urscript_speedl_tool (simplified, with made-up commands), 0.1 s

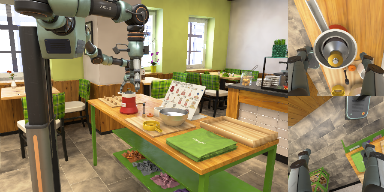R -29 122 805, 0 100 0, -10 0 99, 126, tips 0 -75 146, 12 74 147, -12 74 147. L -132 364 1907, 0 100 1, 95 0 30, 126, tips 0 72 146, 12 -72 147, -12 -71 147. Base. Camera 562, 0 21 98, 100 0 0

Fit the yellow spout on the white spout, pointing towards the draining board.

right: speedl(in_tool([0.000, 0.000, 0.000, 0.00, 0.00, 0.00]), a=5)
right: rq_move(0)
right: set_thumb([0.000, 0.000, 0.000])
right: set_index([0.000, 0.000, 0.000])
right: set_middle([0.000, 0.000, 0.000])
left: speedl(in_tool([-0.069, 0.016, -0.169, -0.01, 0.01, 0.70]), a=5)
left: rq_move(0)
left: set_thumb([0.000, 0.000, 0.000])
left: set_index([0.000, 0.000, 0.000])
left: set_middle([0.000, 0.000, 0.000])
set_base([0.000, 0.000, 0.00])
